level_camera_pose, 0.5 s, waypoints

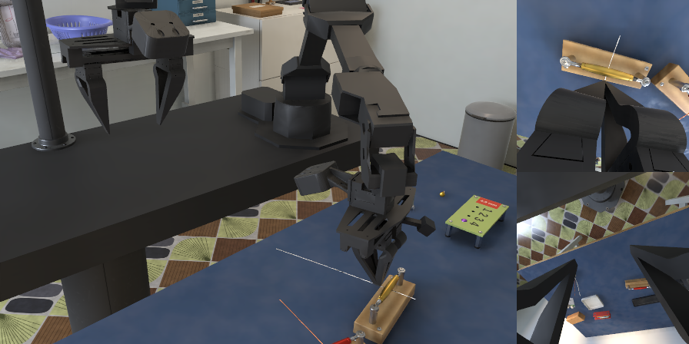R -154 226 597, -3 100 -2, 82 4 57, 66. L 153 418 531, 3 100 -3, -57 0 -82, 0. Camera 1268, 0 45 89, 100 0 0
R461557399497600498582504557066 L538604383503600497443500418000

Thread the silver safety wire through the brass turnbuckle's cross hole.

R462557399497600498582504557066 L539604382503600498443500418000
